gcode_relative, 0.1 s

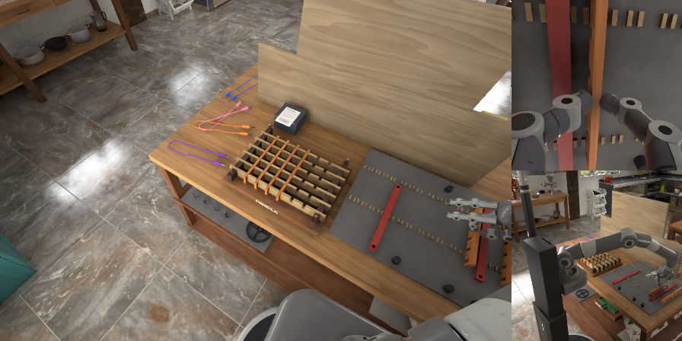R 677 -318 59, 2 19 -98, 7 98 19, 6, tips 0 -16 176, 30 123 158, 0 13 178, -30 122 159. Base. Camera 4 192 872, 52 29 -81, 48 -88 0

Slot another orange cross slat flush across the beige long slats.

G91 G1 X0.0 Y0.0 Z0.0 A0.0 B0.0 C0.0 S0.0
M100 (thumb) 0.0 1.0 -1.3
M100 (index) 0.0 -2.4 1.3
M100 (middle) 0.0 -1.1 -0.9
M100 (ring) 0.0 -2.4 0.9
